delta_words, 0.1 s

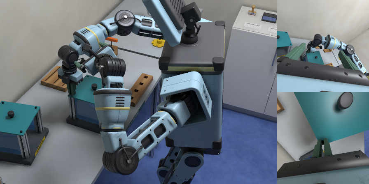R -280 1134 1425, 0 100 0, 86 0 -51, 9. L -160 795 1230, -46 29 84, 74 -39 55, 110. Base. Camera 1325, 2 62 78, 100 -3 0

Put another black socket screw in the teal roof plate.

R right 0 tipaway 0 close 9 L right 0 B500500500
